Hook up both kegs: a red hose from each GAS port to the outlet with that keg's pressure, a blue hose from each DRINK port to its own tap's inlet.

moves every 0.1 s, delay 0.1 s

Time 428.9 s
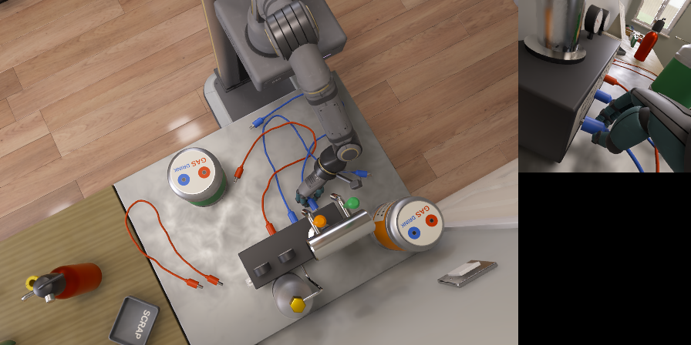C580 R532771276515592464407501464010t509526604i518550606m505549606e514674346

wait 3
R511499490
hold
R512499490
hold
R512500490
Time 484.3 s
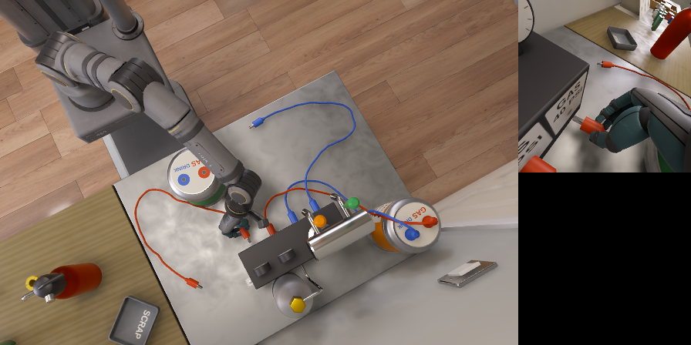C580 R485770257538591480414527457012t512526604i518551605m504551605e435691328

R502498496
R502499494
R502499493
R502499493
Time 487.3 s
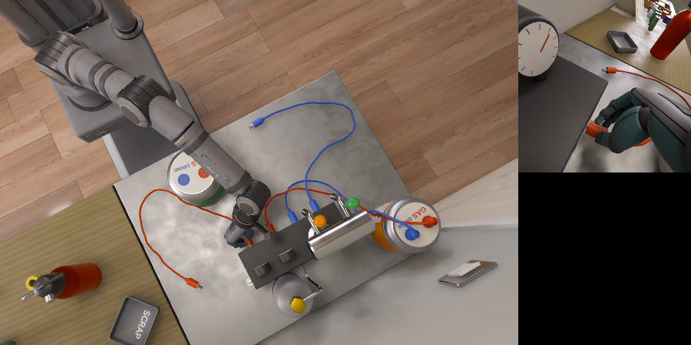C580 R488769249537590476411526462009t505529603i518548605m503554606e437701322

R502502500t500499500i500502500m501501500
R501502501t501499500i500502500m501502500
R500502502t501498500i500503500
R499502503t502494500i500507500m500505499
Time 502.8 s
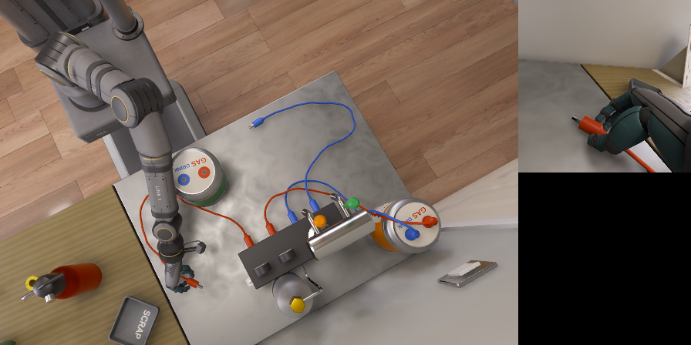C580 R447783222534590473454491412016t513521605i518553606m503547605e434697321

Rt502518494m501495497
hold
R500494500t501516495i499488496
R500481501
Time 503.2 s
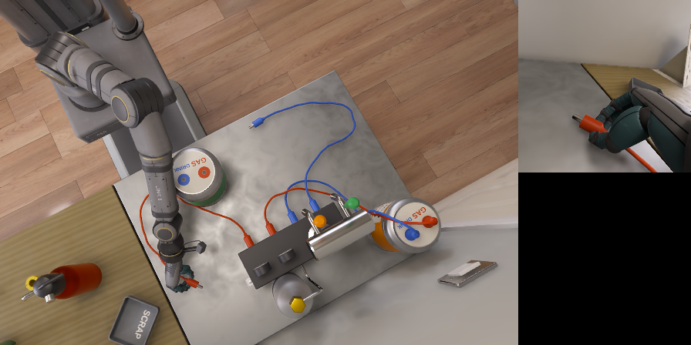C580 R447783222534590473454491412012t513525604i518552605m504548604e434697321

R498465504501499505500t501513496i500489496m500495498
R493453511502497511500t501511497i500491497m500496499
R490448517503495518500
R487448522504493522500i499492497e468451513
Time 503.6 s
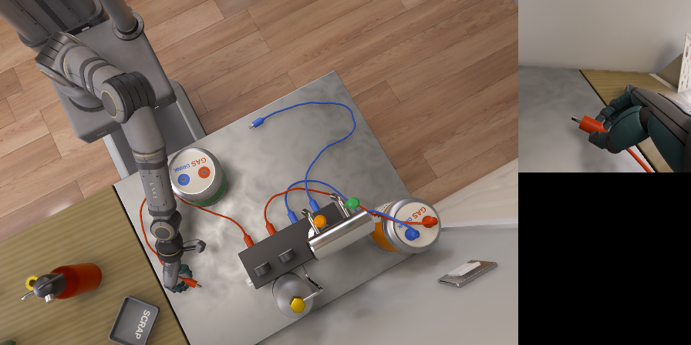C580 R447775224531592474455490411012t513524604i518551605m504548605e430689322

R486450524504491523500t501514496i499491497
R485453525504490523500t501515495i499490496m500495497
R484455526503490523500t501517495i499488496
R485457527503489523500
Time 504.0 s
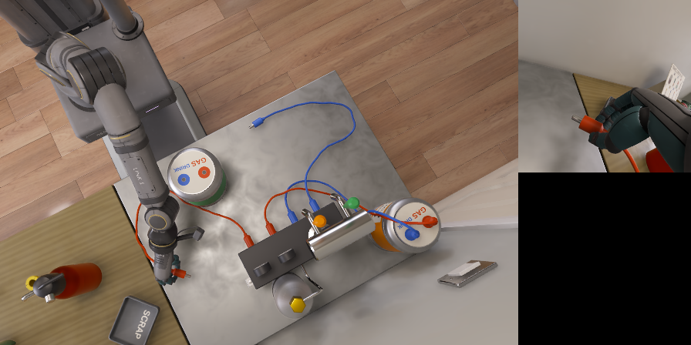C580 R443760230512597479465484408012t513524604i518551605m504548605e420673327

R484458528503489523500m500495498
R484459529503488522500
R485460529502487522500
R486461530501486521500
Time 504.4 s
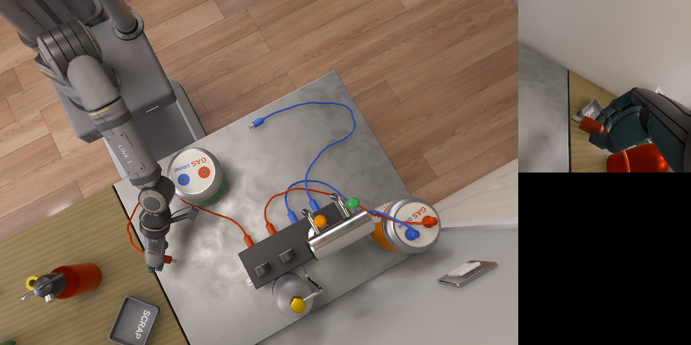C580 R437746239489598482481480404012t512525604i518551605m503547605e412664335

R487463530500486521500
R489465530500486520500
R491468530499485520500
R495470530499484519500
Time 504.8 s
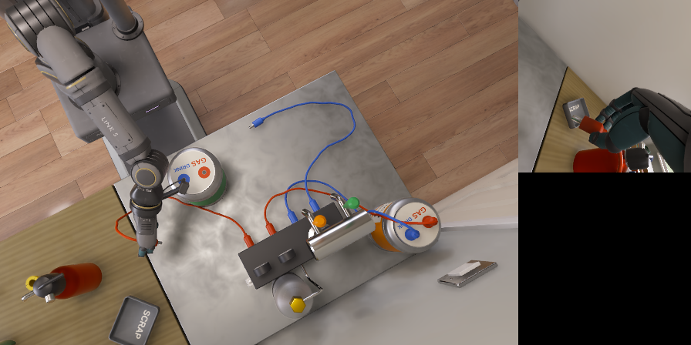C580 R431731251466592479504479402012t512525604i518551605m503547605e402658343

R499473530498484519500
R503476530497483518500
R510481529496482517500
R516485529496481516500t502511497i500492497m500497499
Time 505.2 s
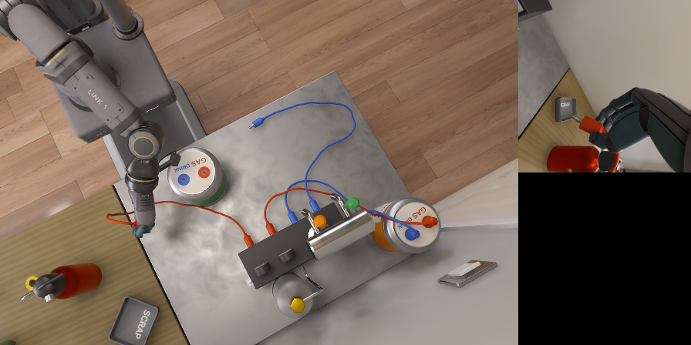C580 R430721261452582469527480406012t512525604i518551605m503547605e391655349

R523488529496481515500
R527491529495481514500
R530494529495481513500
R532496529495480513500
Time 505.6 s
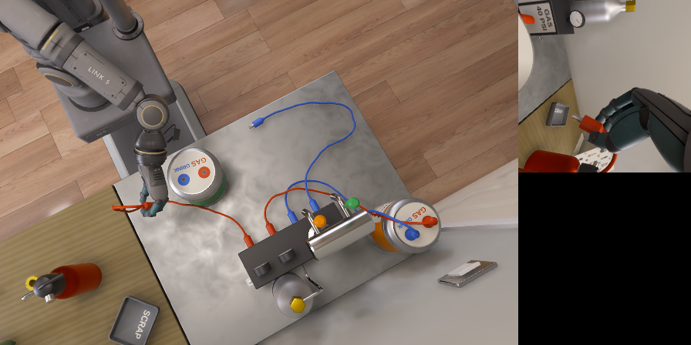C580 R436716270447571454550483415012t513524604i518551605m503548605e386654352

R534498529495480513500
R535500529494479513500
R535503528494479512500
R535505528494479512500
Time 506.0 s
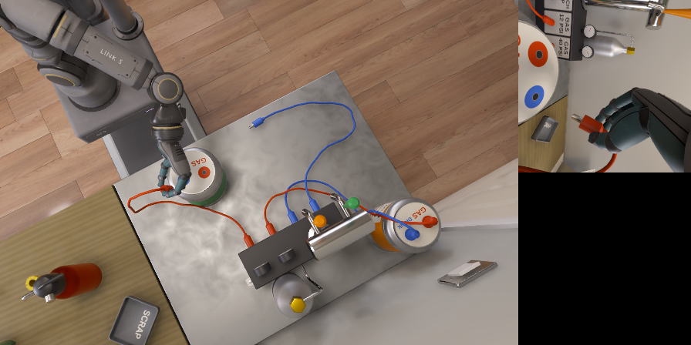C580 R448715280449559438571487430012t513524604i518551605m503548605e386654353

R534507526495479511500
R533510526495479511500
R526516521496482509500
R517524514497488506500
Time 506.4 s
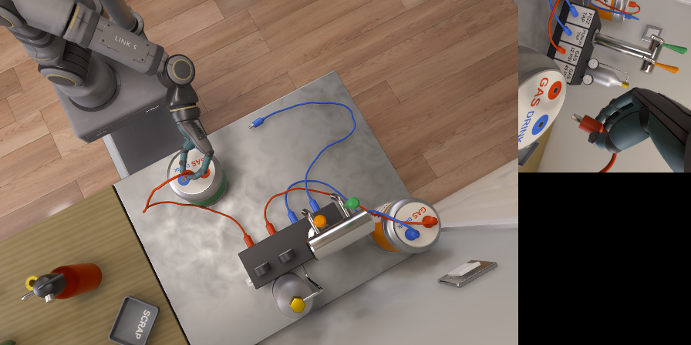C580 R460717288459548423587494450012t513524604i518551605m503548605e390654354

R509524507
R503517502
R501507500500499500500
hold
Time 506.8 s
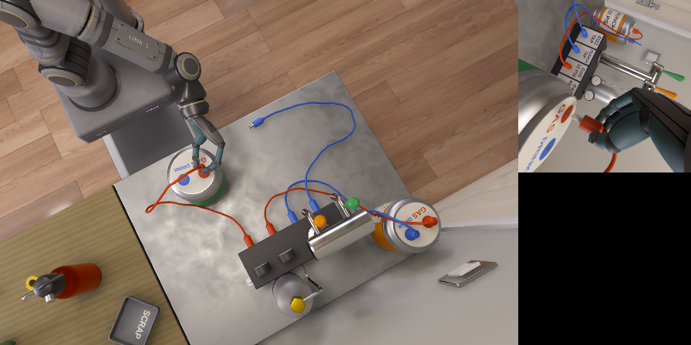C580 R465723292465544417592498460012t513524604i518551605m503548605e395655354

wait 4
R499500498
hold
Rt500511497m501496498
hold
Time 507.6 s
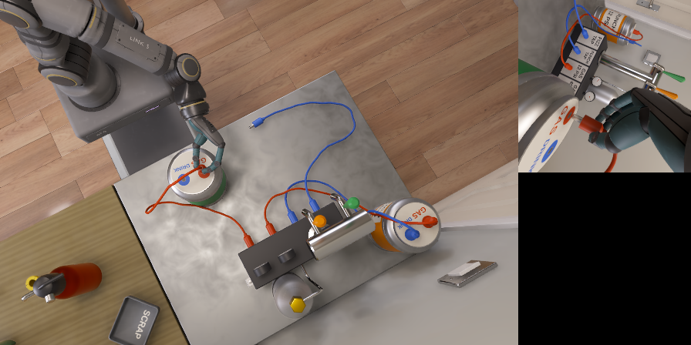C580 R465724292466544417592497460012t513524604i518551605m503548605e395655354

hold
R499500499499500500500
R499500499497500500500
R499502499496500500500
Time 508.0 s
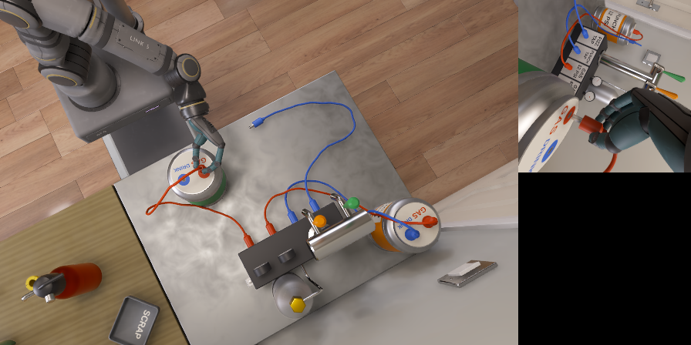C580 R465724292466544417592497460012t513524604i518551605m504548605e395655354

R499504499
R499505499
R499506499
R499506499
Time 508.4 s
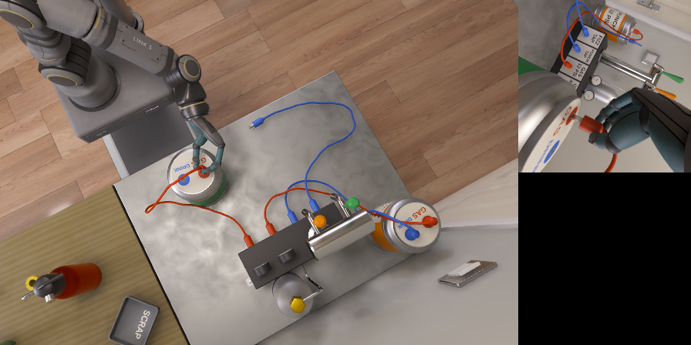C580 R465726292466541416592496461012t513524604i518551605m504548605e396655354

R500506499
R500505499
R499504499t501513496
Rt502514496i499490497m500495498
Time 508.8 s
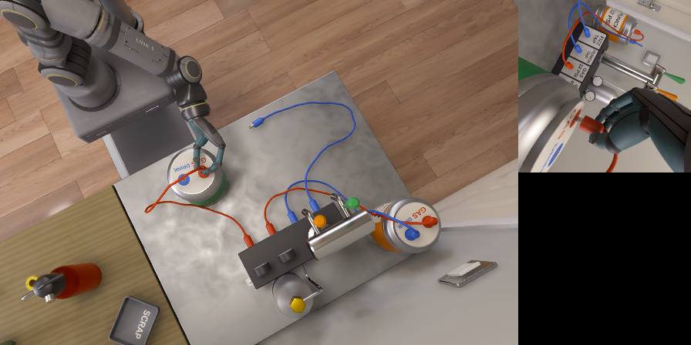C580 R465727292466541415592496461012t512524604i518551605m504548605e398655354

Rt503516495i499489496m500494497
R500500499500500500500t503517495
R499500499
hold
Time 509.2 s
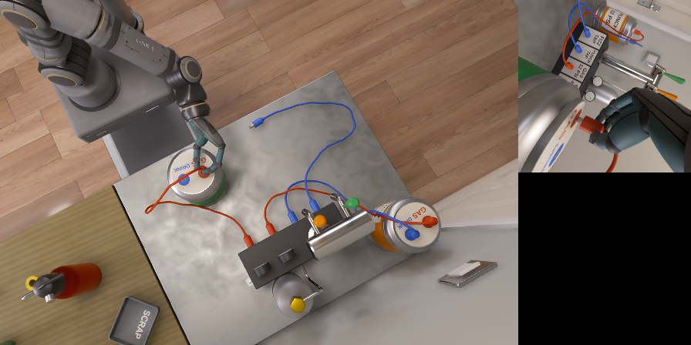C580 R465727292466541415592496461012t512525604i518551605m503547605e398655354

R499500499
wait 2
R499502498
R498504498t504526489i499482492m501491495
R498506498t506536481i498475488m501487493
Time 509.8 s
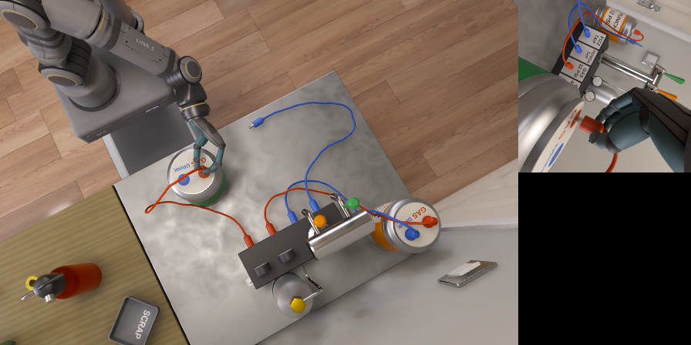C580 R465727292466541415592496461012t512525604i518551605m503547605e398655354

R498508499t506537480i498475487
R498508499i497474487m500485492
R498509500
R498510500i498473486
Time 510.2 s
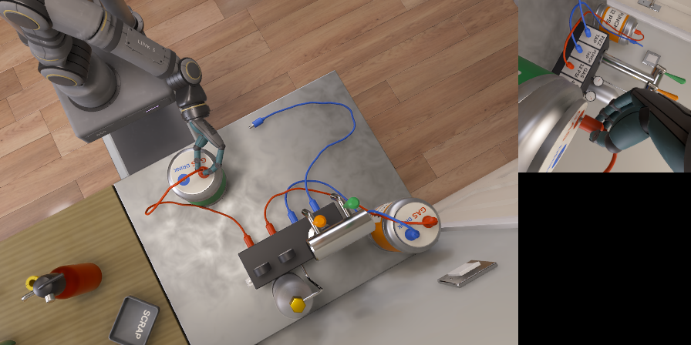C580 R465729292466540415592495461010t512526604i518551605m503548605e399656353

R498510499t507538479i498472486
R498510498
R498511498
R498509498i498471485m503484493
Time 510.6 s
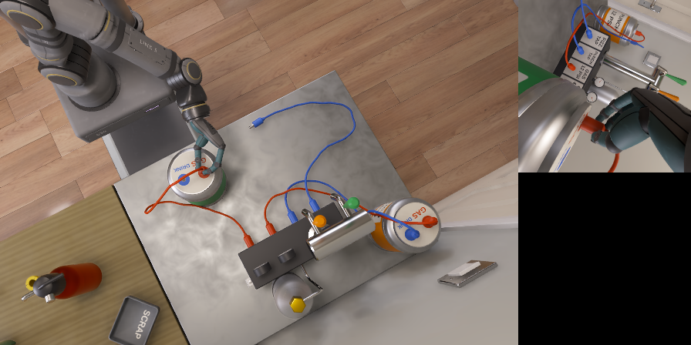C580 R465730292466540415592495461010t510527604i518551606m501548605e400656353

hold
hold
hold
R498508498i498472486m501483491
R498507498t506532485i498477489m500488493
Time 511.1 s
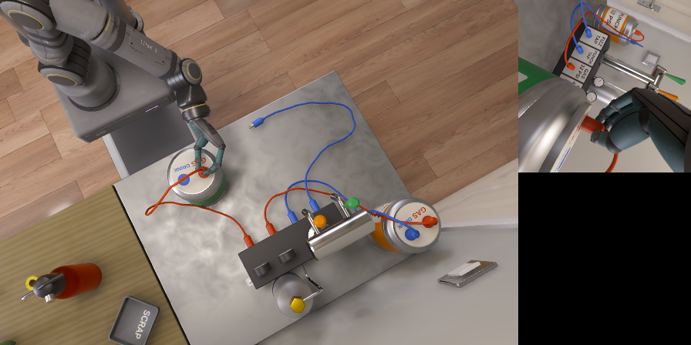C580 R465730292466540415592494461010t511527604i518551606m504548606e401656353

R499504498t503513496i499492496m500500497
R499501497t502496500i500506499m501510499
R499498497t502492501i500508500m502511500
R500496497t503491501i500508500m501512501
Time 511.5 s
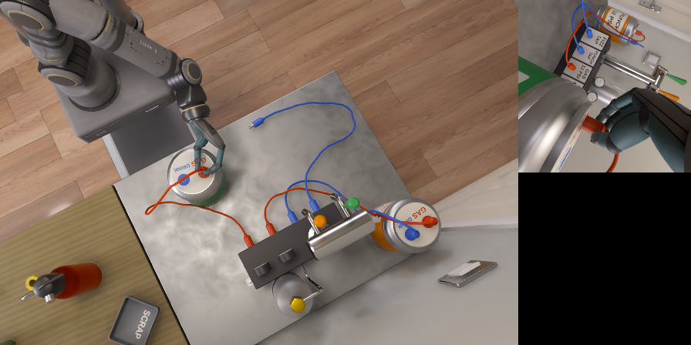C580 R464730292466540415592495461013t511526604i518553605m502551605e400656353

R500495498m501506500
R500496499t500498500i500502500m500502500
Rm500499500
Rt499501500i500499500
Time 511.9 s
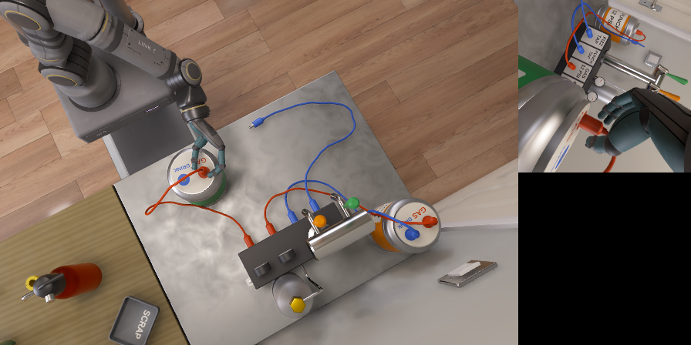C580 R464729292466541415592496461030t513518605i518561605m503561605e399656353

Rt500501500
hold
R502500506t500499500i500501500m500501500
R506499518
R513498533
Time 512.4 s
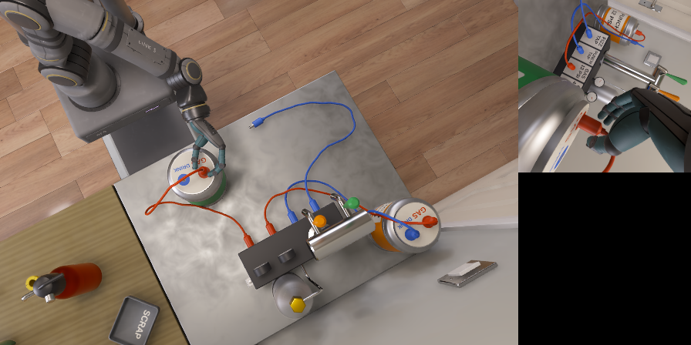C580 R465729292466541415592496461029t513518605i518560605m503560605e399656353

R520498545501499501500
R525502548502495502500
R528508541503488505500
R528514530504482507500
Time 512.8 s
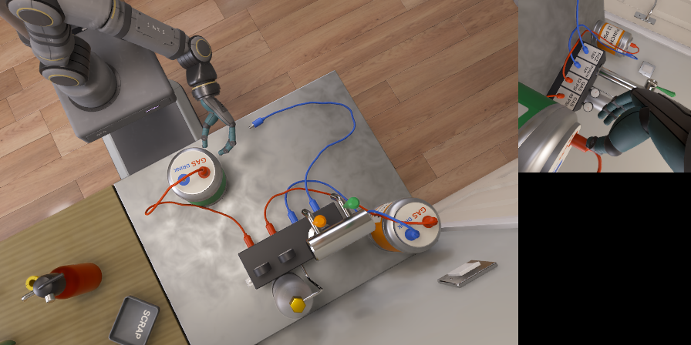C580 R471729305467541415592497462030t513518605i518561605m503561605e402656355

R528518520505479509500
R527520514506478509500
R526521510506478509500
R525521508506478509500
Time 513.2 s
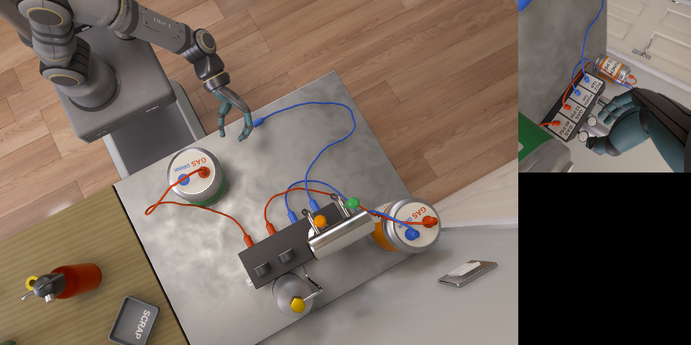C580 R481734314481543412598507483030t513518605i518561605m503561605e405657356

R523521506506478510500
R522520505506478510500
R521519504507479510500
R520518504507479510500
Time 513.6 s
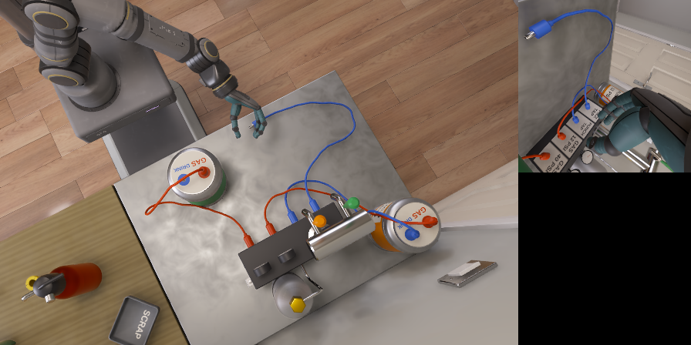C580 R490741316499548412598518508030t513518605i518561605m503561605e407658355

R518517503507479510500
R516517503507479509500
R514516502508479509500
R513515502509479509500
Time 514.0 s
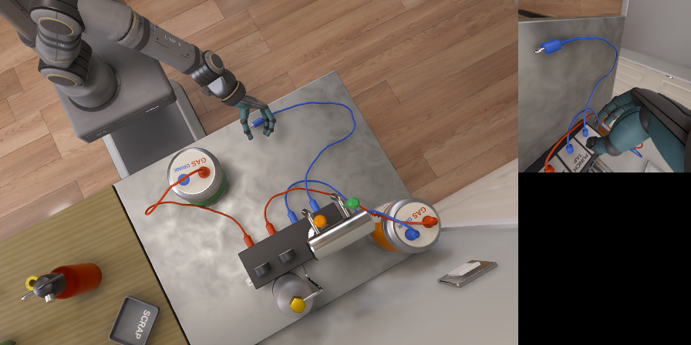C580 R497748318515556418589528536031t513518605i518561605m503561605e410659353

R511514501509479510500
R510513501509479510500e515507509
R509511502509479509500e518509515
R508509504509480509500e518510514
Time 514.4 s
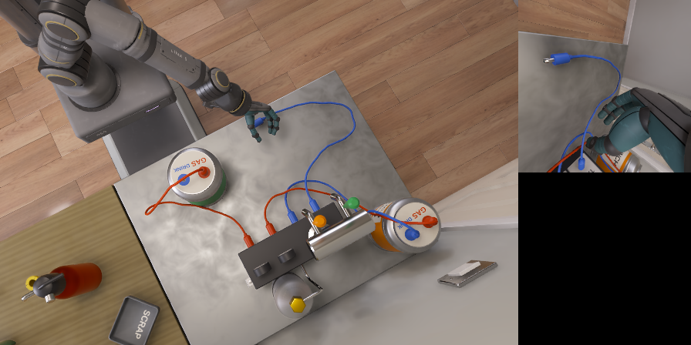C580 R502754319526566430574533559031t513518605i518561605m503561605e414661351

R506509504508480510500e517511505
R505509504508480511500
R503510504507480512500
R502508505507481512500
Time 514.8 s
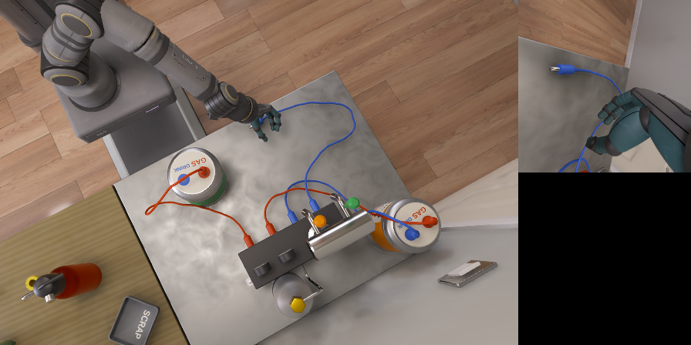C580 R504757321533574442557534575031t513518605i518561605m503561605e420665355

R501508507507481512500
R500507508507481513500
R499506508507481513500
R499505508506481514500
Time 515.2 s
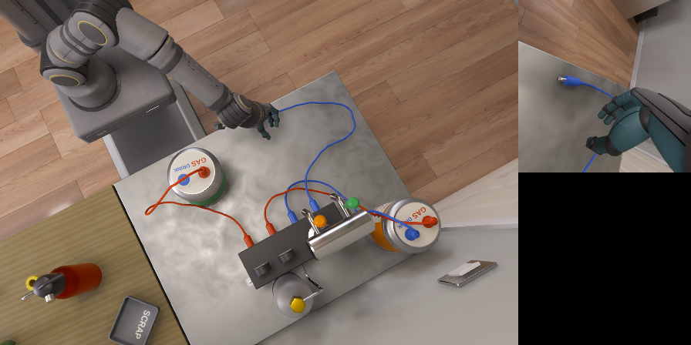C580 R505760324533583455533534588031t513518605i518561605m503561605e426669353

R498505508506481514500
R497505509506481514500
R496505510506481514500
R495504510506481514500
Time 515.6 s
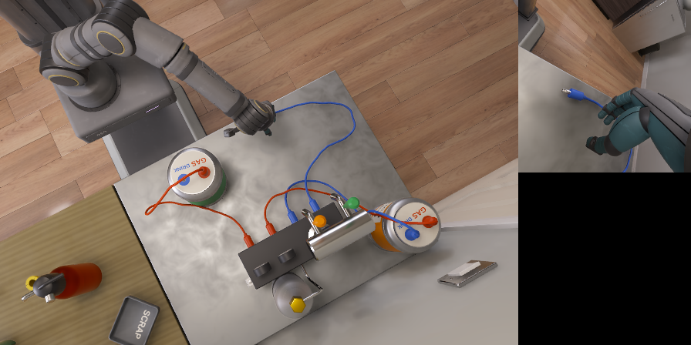C580 R504763328526592470505530595031t513518605i518561605m503561605e432675351

R495504511505481514500
R495505511505481514500
R494506510505481514500
R494506510505482514500
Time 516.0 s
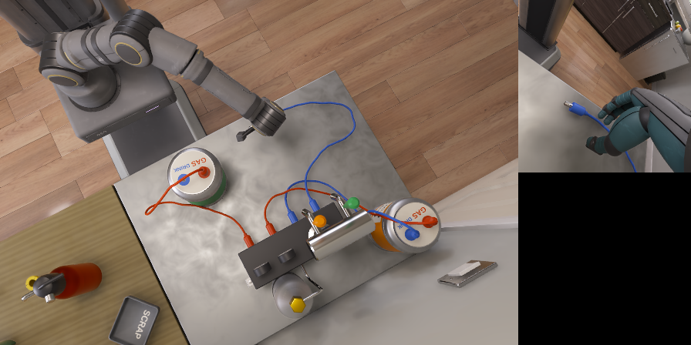C580 R503764332517597481479523595031t513518605i518561605m503561605e437683349

R493507511505482514500
R493509511504482514500
R493511510504482514500
R494516508503484512500
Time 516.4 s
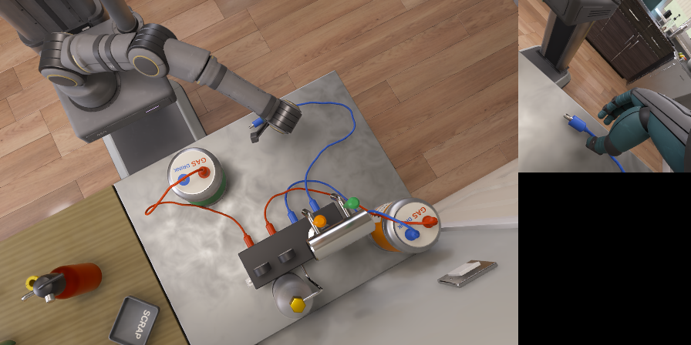C580 R500767336504599488456512589031t513518605i518561605m503561605e443693347

R496523506502489508500
R497524503
R498517501
hold
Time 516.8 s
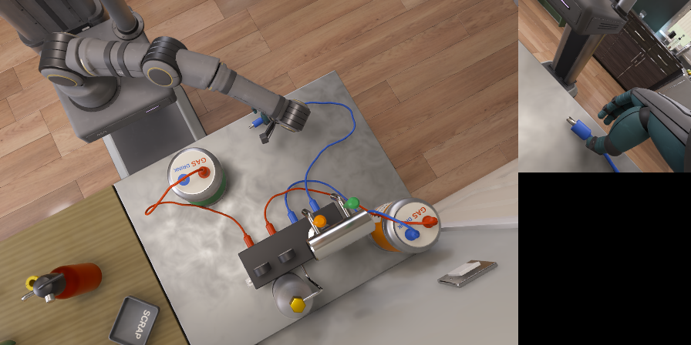C580 R499774338496599490445506583031t513518605i518561605m503561605e446704346

R499501500500500500500
hold
hold
R500505499
R500511499501500499500
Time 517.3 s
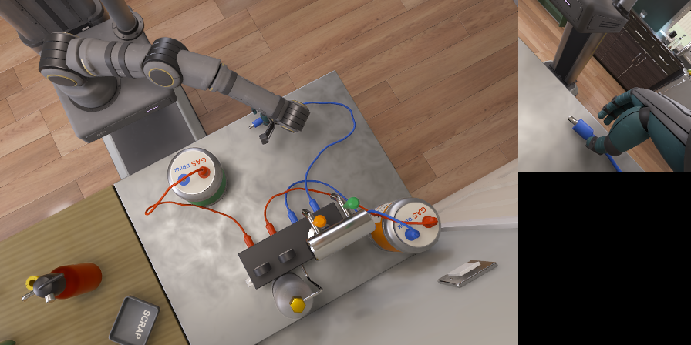C580 R499775338496599490445506583031t513518605i518561605m503561605e447705346

R500516499
R499517499
R499515499
R499512499t500504500i500497500m500497500
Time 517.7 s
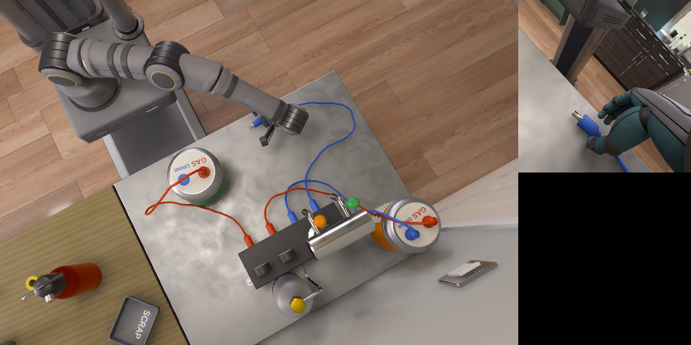C580 R499780338496600491445506583031t513518605i518561605m503561605e447708346

R499508499t500506500i500495500m500495500
R500505499i500495500m500495500
Rt500505500i500495500m500495500
Rt500504500i500495500m500495500
